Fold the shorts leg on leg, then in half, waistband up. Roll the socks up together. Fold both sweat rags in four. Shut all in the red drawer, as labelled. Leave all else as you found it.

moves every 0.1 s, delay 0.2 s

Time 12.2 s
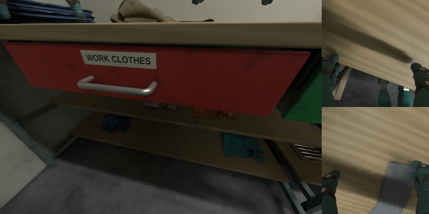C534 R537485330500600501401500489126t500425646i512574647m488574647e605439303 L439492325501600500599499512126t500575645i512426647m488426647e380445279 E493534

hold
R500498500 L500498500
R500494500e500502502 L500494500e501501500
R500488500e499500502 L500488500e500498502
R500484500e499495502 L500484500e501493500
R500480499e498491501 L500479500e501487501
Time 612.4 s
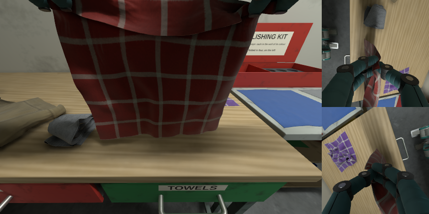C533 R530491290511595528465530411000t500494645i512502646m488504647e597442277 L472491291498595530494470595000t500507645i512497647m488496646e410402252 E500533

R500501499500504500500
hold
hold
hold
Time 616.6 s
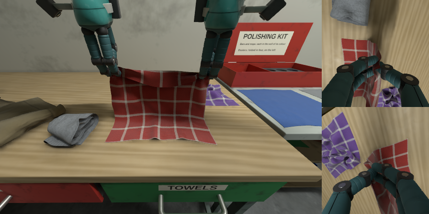C533 R530520322506598519471520406000t500494645i512502646m488504647e595458282 L472520322498598520493480598000t500507645i512497647m488496646e419423276 E500533

R500513516498497501500 L500513515498502500500
R500512515498497501500 L500513515497501500500
R500511512498497500500 L499511512498501500500
R501508509499498500500 L500507509499501500500
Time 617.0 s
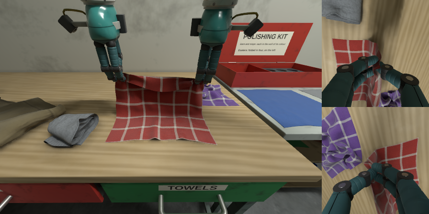C533 R530526329504599516476516404000t500494645i512501646m488504647e592462283 L472526329499599517495483598000t500507645i512497647m488496646e421430280 E500533

L500503504
R500501501
L500500500
hold
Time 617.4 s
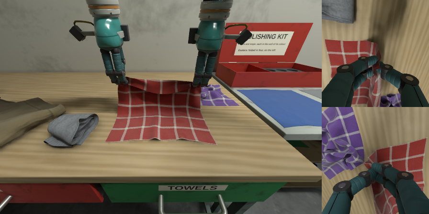C533 R530530332503599514479514403000t500494645i512501646m488504647e590464284 L472529333499599514496486599000t500507645i512497647m488496646e423434282 E500533

hold
hold
R500501498499498500500 L500502498498500500500
R500504495497496500500 L500504495497501500500
R500507493495495501500 L501507492496501500500
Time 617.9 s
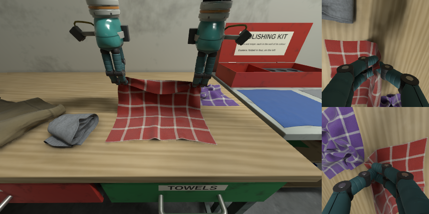C533 R530530333503599514479514403000t500494645i512501646m488504647e590464284 L472529333499599515496485599000t500507645i512497647m488496646e423434282 E500533

R500508491495494501500 L501509490495501500500
R500508489494494501500 L500509489494501500500
R500507489494495501500 L500508489494501499500
R500506488494496501500 L500507488494501499500
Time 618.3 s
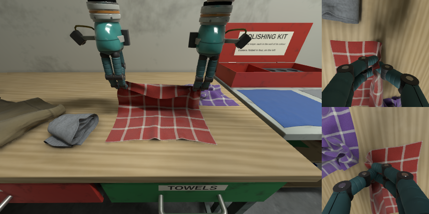C533 R530532330501600508486508401000t500494645i512501646m488504647e591466284 L472532330499600509497491600000t500507645i512497647m488496646e423436283 E500533

R500506487494497500500 L500507488494501500500
R500506487494497500500 L500506487494501500500
R500507487494497500500 L500506487493501500500
R500506487494497501500 L500506487493500500500
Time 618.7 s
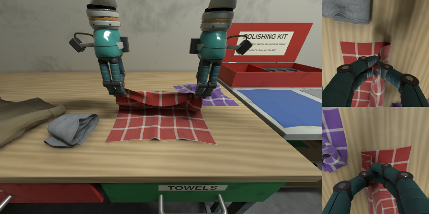C533 R530535324500600499492499400000t500494645i512501646m488504647e591468284 L472535324500600500499500600000t500507645i512497647m488496646e422439283 E500533

R500506488494497501500 L500506487494500500500
R501507488494498500500 L500507488495500500500
R500508488494499500500 L500508488494500500500
R500508488494499500500 L500508488494501500500
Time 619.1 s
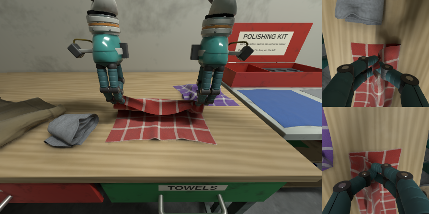C533 R530538318499600490497490401000t500494645i512501646m488504647e592470284 L472538318500600490500510600000t500507645i512497647m488496646e421441284 E500533

R500508488495499500500e499502500 L500508489495500500500
R500508488495499500500 L501508489495500500500
R500508489495498500500 L500508489495500500500
R500508491495499500500 L500507491496500500500
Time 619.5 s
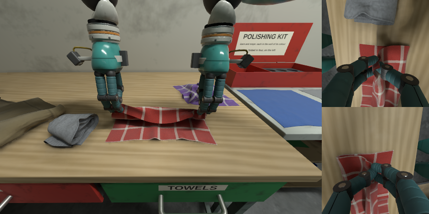C533 R530541313500598482499482402000t500494645i512500646m488504647e592472284 L472541313500598482500518598000t500507645i512497647m488496646e421444285 E500533

R500505494497499500500 L500505493497500500500
R500502497 L500503496498500500500
hold
hold
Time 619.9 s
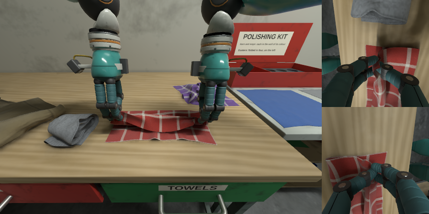C533 R530544309500597476500476403000t500494645i512500646m488504647e591474283 L472544309500597476500524597000t500507645i512497647m488496646e421447285 E500533

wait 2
R500498502 L500496503501500500500
R500496504501500500500 L500492505
R500493507502500500500 L499489508502500500500
R501492509503501500500 L499487510503500500500e502489498
